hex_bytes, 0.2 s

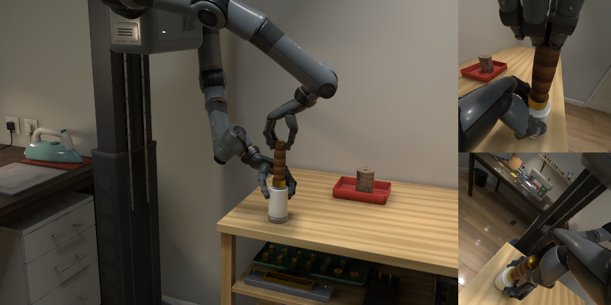R 145 370 1378, -1 100 -1, -93 0 37, 25, tips 17 25 123, 25 67 124, 6 65 125, -14 63 121. L 143 518 1380, 10 74 -66, -99 0 -15, 48, tips 17 -15 123, 26 -79 125, 6 -81 125, -15 -73 121. Base. Camera 601, 0 28 96, 100 0 0

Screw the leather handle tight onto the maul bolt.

7FF80680D7F9804BF9EEB8138DE7987F37767CB8007B67DA800800800800800800800800800A89800800800800800800800800800800800800800800800
